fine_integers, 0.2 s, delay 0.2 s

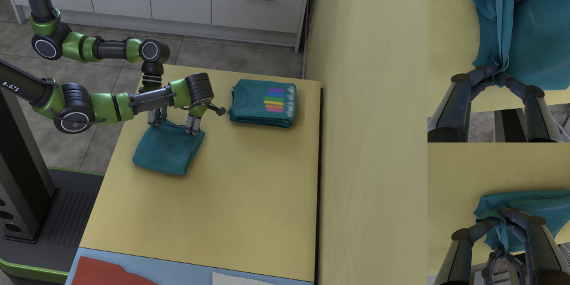R 547 92 799, -17 -11 -98, -10 -99 13, 0, tips 0 -5 141, 12 7 144, -12 7 144. L 429 102 800, 10 -9 -99, -12 -99 8, 0, tips 0 4 142, 12 -9 145, -12 -11 145. Base. Camera 777 -919 1994, -10 63 -77, 99 16 0
54678,9182,79875,30086,-1660,-2433,0,0,-484,14060,1151,745,14360,-1151,722,14419,42925,10188,79959,30492,-1740,1560,0,0,419,14165,1152,-928,14502,-1151,-1140,14522,0,0,0

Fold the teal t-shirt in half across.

54675,7868,79866,30070,-1648,-2446,0,0,998,13250,1152,-496,13807,-1151,-577,13802,42908,8881,79905,30469,-1744,1574,0,0,-834,13500,1151,657,13746,-1151,77,14011,-1,1003,2
